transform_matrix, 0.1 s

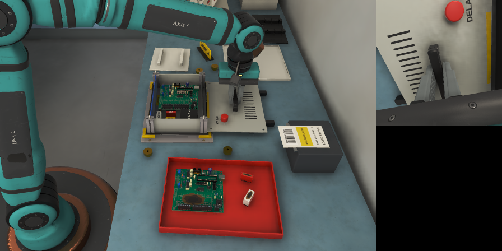R 638 300 34, 0 0 -100, -100 -9 0, 13. Camera 582 -466 671, -8 70 -70, 99 11 0
matrix: 0.090 -0.996 -0.002 0.638 -0.996 -0.090 0.001 0.300 -0.001 0.002 -1.000 0.034; gripper: 0.013

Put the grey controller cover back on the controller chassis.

matrix: 0.092 -0.996 -0.002 0.641 -0.996 -0.092 0.001 0.301 -0.001 0.002 -1.000 0.044; gripper: 0.000
